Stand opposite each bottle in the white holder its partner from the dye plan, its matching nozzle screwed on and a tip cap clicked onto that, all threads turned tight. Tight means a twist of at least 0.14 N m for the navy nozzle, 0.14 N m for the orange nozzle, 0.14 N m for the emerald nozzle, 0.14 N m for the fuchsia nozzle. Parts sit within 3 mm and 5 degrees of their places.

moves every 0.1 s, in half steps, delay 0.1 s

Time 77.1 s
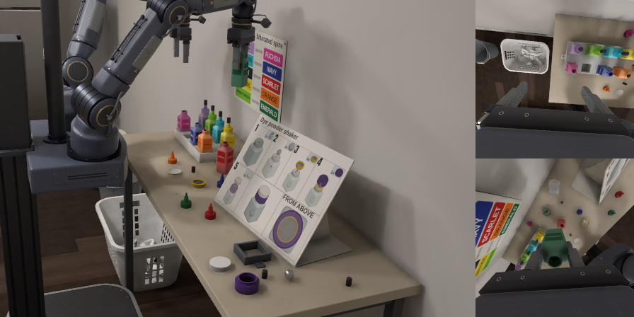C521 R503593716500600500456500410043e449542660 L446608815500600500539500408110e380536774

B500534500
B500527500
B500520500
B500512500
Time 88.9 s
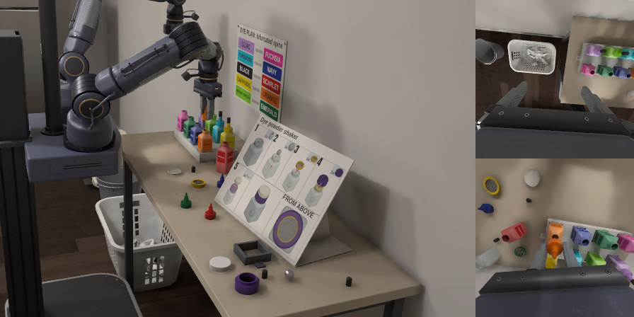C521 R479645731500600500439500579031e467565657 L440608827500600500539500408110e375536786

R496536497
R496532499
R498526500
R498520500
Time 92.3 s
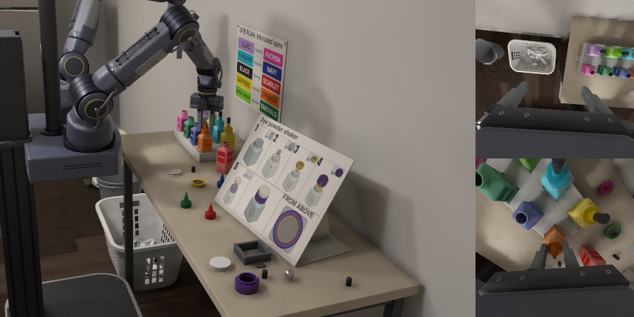C521 R479656731500600500583500444031e458554669 L440608827500600500539500408110e375537786

R498502500500614498500
R500502498500614500500
R500502498500612500500
R498502498500614500500e483490525
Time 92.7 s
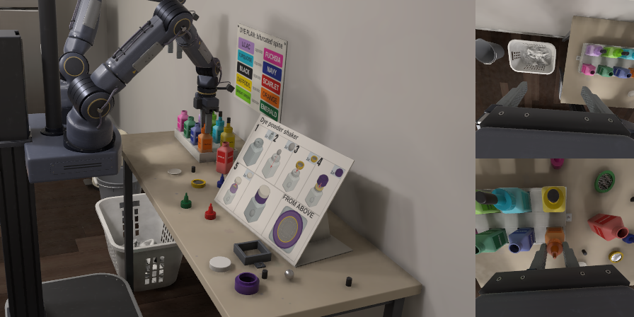C521 R479656731500600500517500401031e453550674 L440608827500600500539500408110e375537786

R498502498500612500500
R498502498500614500500
R498502498498614500500
R498502498498614500500
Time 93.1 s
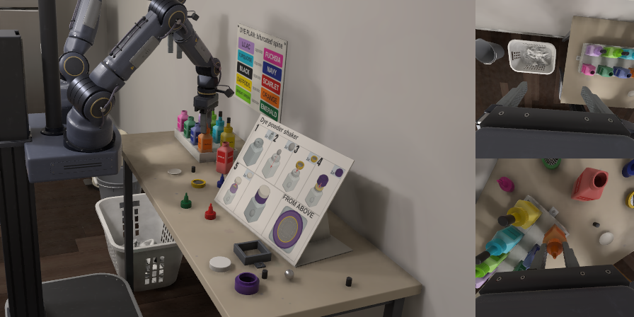C521 R479656731500600500447500415031e448547679 L440608827500600500539500408110e375536786

R498502498500612500500
R498502498500614500500
R498502498500612500500e477498530
R498502498500612500500
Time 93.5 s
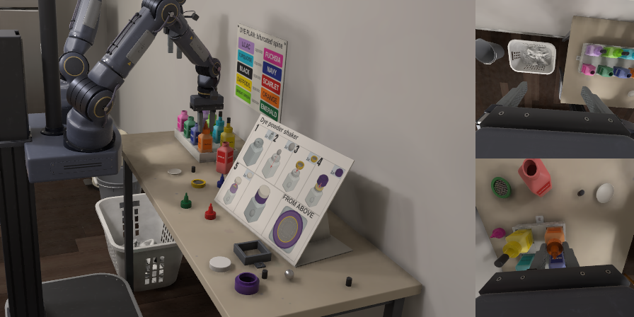C521 R479656731500600500402500479031e442546686 L440608827500600500539500408110e375536786

R498502498500604500511
R498502498500566500500
R498502498500528500500
hold
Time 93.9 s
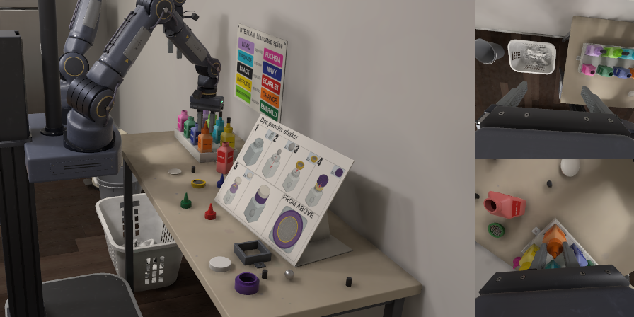C521 R479657731500600500404500529042e438545690 L440608827500600500539500408110e375537786

R498500498500492500500
R498498498500456500500
R498496498500416500500
R498496498500396500500
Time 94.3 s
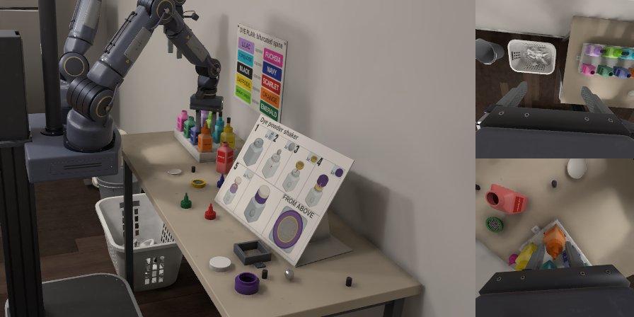C521 R479657731500600500400500500042e440545688 L440608827500600500539500408110e375537786

R498498498500388500500e534508466
R498498498500390500500
R500498498500392500500
R498498498500392500500
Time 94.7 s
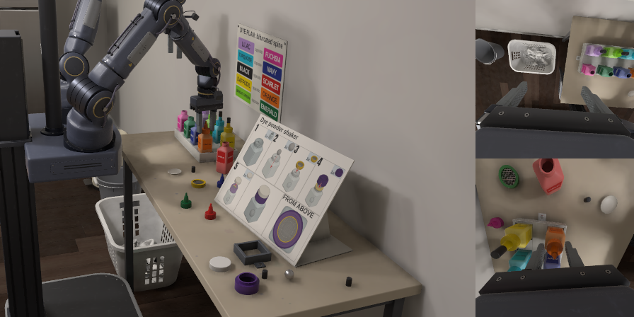C521 R479656731501600500430500429042e446547681 L441608827500600500539500408110e375536786

R498500498500390502500
R498500498500392502500
R500500498500390500500
R498498498502390500500
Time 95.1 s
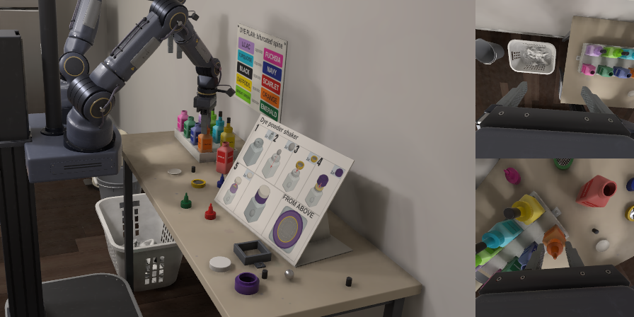C521 R479656731500600500511500401042e451549676 L441608827500600500539500408110e375536786

R498498498500390500500e530518472
R498498498500390500500
R498500500500392500500
R498500500500392500500
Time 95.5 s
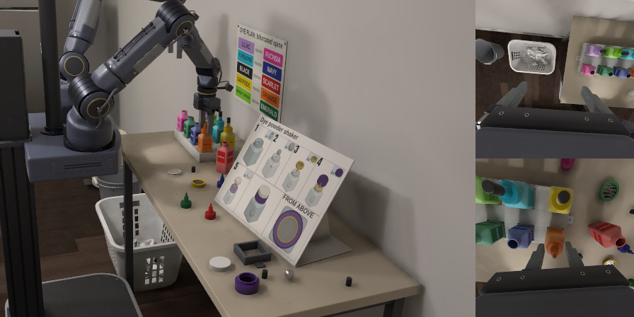C521 R479656731500600500571500430042e456553671 L441608827500600500539500408110e375536786

R498500500500388500500
R498498498500390500500
R498498498500392500500
R498500498500390500500
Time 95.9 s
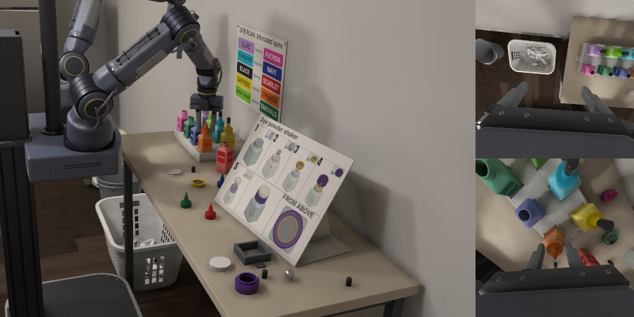C521 R479656731500600500600500502042e461556667 L440608827500600500539500408110e375536786

R498500498500392502500e525528481
R498500498500390500500
R498498498500398500460
R498498500500432500500
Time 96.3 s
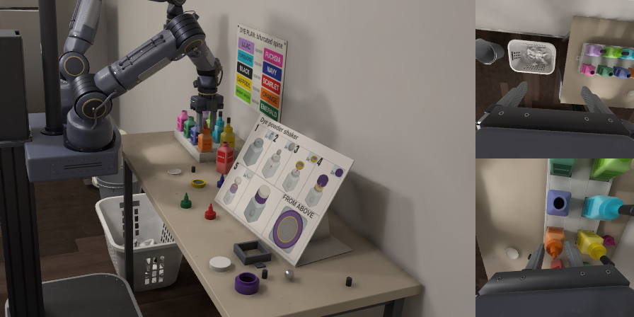C521 R479656731500600500571500570042e465561663 L441608827500600500539500408110e375536786

R500498500500474500500
hold
R498500498500508500500
R498500498500544500500
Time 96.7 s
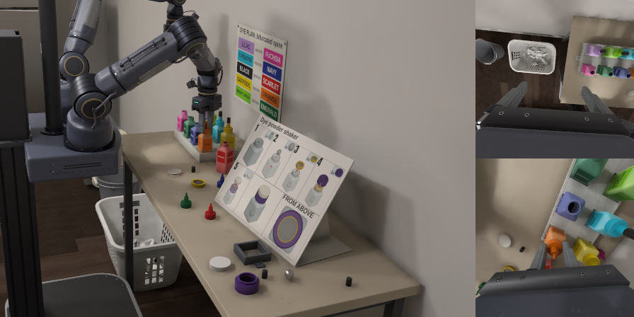C521 R479656731500600500566500575031e465562663 L440608827500600500539500408110e375536786

R498500498500584500500
R498500498500606500500e485484515
R498500498500610498500
R498500498500608498500
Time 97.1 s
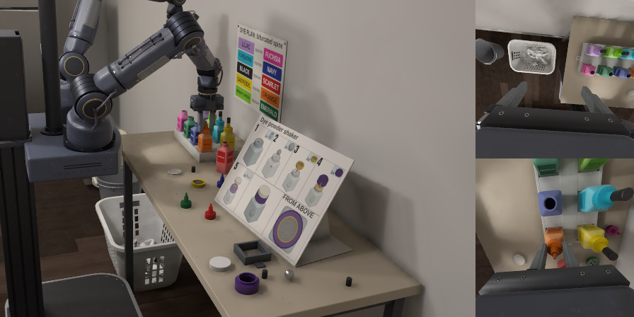C521 R479656731500600500599500511031e462558666 L440608827500600500539500408110e375536786

R498500500500608500500
R498500500500610500500
R498500500500612500500e484486519
R498500498500612500500
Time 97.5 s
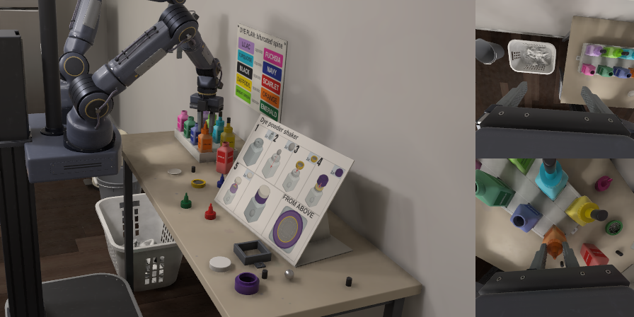C521 R479656731500600500584500446031e457554670 L440608827500600500539500408110e375536786

R498500498500610500500
R498500500500610500500
R498500500500610500500
R498502498500610500500
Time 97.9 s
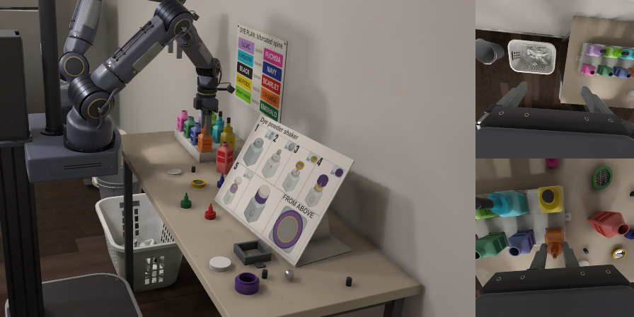C521 R479657731500600500511500401031e453550675 L440608827500600500539500408110e375536786

R498502498500610500500
R498502498500610500500
R498502500500610500500e481492525
R498502500500610500500
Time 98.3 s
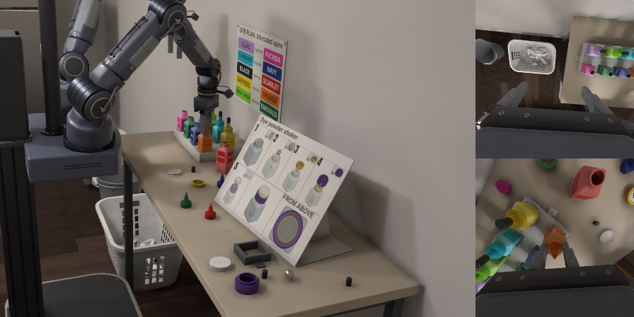C521 R479657731500600500437500422031e448548680 L440608827500600500539500408110e375536786

R498502498500610500500
R498502498500608500500
R498502500500608500500
R498502500500612500500
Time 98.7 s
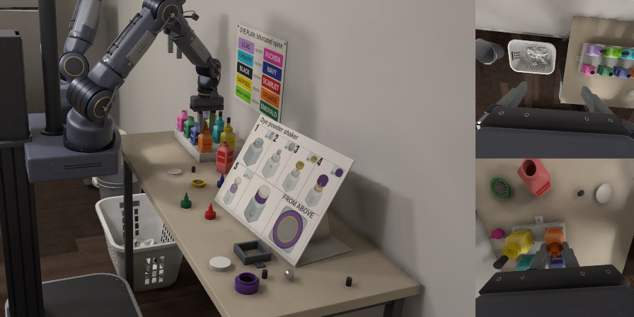C521 R479657731500600500402500480031e442546686 L440608827500600500539500408110e375536786

R498502500500604500500e478498528
R498502498500572500500
hold
hold
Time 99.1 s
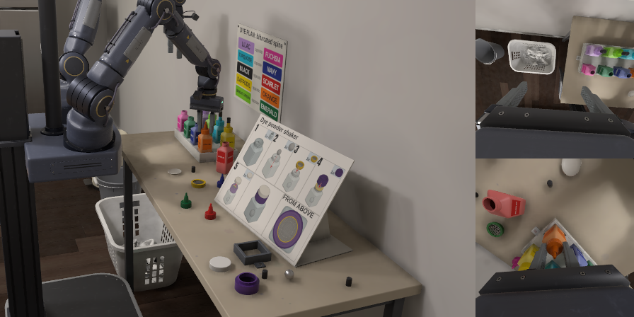C521 R479657731500600500404500527031e439545689 L440608827500600500539500408110e375536786

hold
R498500498500502500518
hold
hold
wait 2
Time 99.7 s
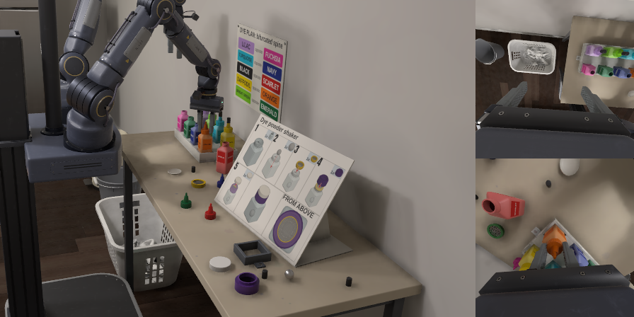C521 R479657731500600500404500528048e439545689 L440608827500600500539500408110e375536786

hold
hold
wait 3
R498470498
R498440491500498500503
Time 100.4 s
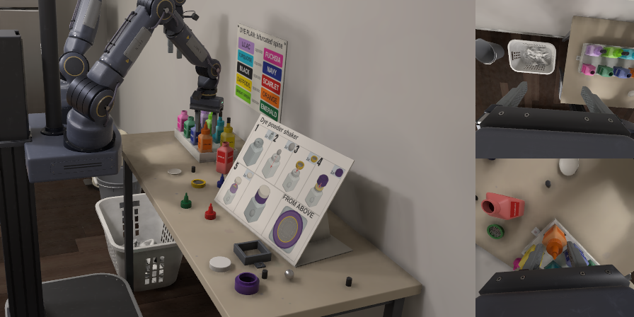C521 R479657731500600500404500528049e438545689 L440608827500600500539500408110e375536786

R496424462500480500500
R493432427498460500500
R492460392500440500500
R488492371500428500500
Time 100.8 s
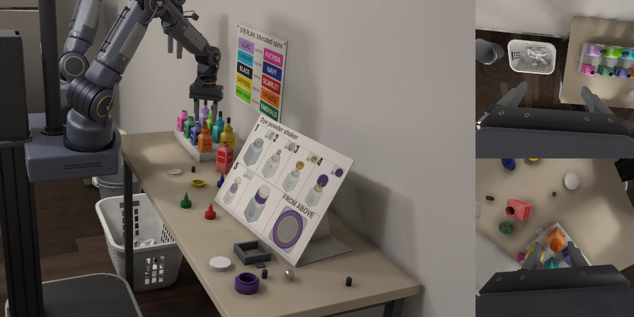C521 R478642718500600500400500503052e434536673 L440608827500600500539500408110e375536786

R488512363500424500500
R486512360500420500500
R486512362500420502500
R486512362498422500500
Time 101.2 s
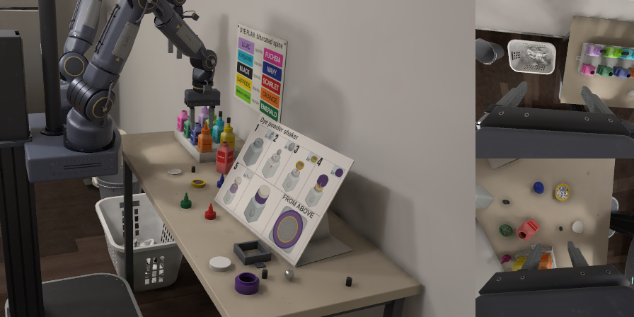C521 R476645690500600501414501450052e431533653 L440608827500600500539500408110e375536786

R486512360498420500500
R486512362500420500500
R486512364500422502500
R486512362498420500500
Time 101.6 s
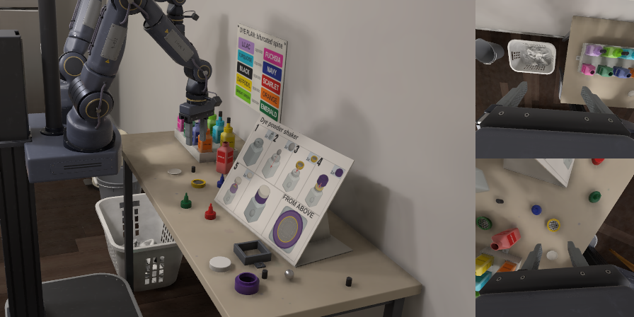C521 R473648662500600501454501411052e424532637 L440608827500600500539500408110e375536786

R486514362498418500500
R486522370500424500500
R491550398500440500500
R494576431498458500500
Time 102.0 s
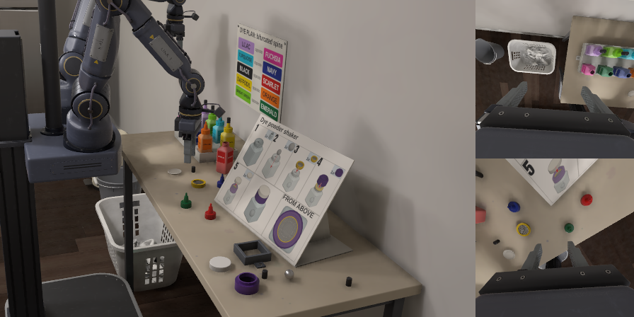C521 R471654635500600501504501400052e422533631 L440608827500600500539500408110e375536786

R497578467498478500500
R497562487
R496536497
hold
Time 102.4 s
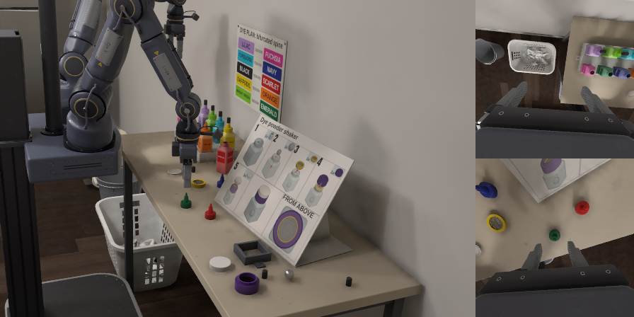C521 R470667631500600501514501401052e434539631 L441608827500600500539500408110e375536786

hold
hold
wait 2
R500500502
hold
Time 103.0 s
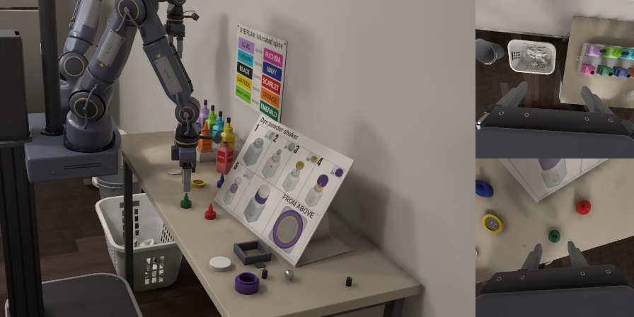C521 R470667631500600500513500401052e434539631 L441608827500600500539500408110e375536786

hold
R498498500
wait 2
R498518500
R498538500
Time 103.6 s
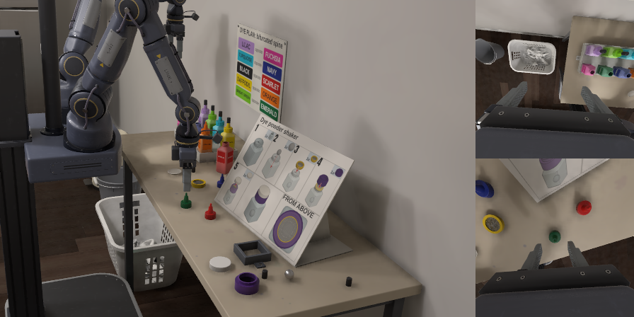C521 R470668631500600500513500401052e436539631 L440608827500600500539500408110e375536786

R500552500
R500556498
R498550500
R498538500
